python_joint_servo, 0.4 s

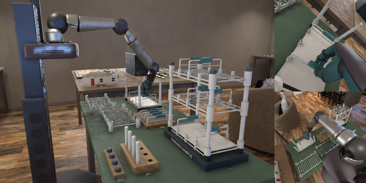R joints -1 92 4 47 -137 -51 59, 625 138 97, 0 -2 -100, -2 100 -2, 9, tips 15 34 124, 24 58 125, 7 58 125, -10 42 57, -21 40 52. Torso joints 886. Base. Camera 83 -1282 481, 31 92 -23, 95 -32 -1
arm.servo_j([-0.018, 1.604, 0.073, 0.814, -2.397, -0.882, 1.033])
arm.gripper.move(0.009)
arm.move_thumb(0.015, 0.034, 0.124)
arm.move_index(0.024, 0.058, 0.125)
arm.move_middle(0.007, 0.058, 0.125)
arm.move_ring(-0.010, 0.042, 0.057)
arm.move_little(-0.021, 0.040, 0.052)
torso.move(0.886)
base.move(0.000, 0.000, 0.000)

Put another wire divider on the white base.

arm.servo_j([-0.020, 1.613, 0.072, 0.805, -2.395, -0.881, 1.033])
arm.gripper.move(0.006)
arm.move_thumb(0.015, 0.036, 0.124)
arm.move_index(0.024, 0.057, 0.125)
arm.move_middle(0.007, 0.057, 0.125)
arm.move_ring(-0.010, 0.042, 0.056)
arm.move_little(-0.020, 0.040, 0.053)
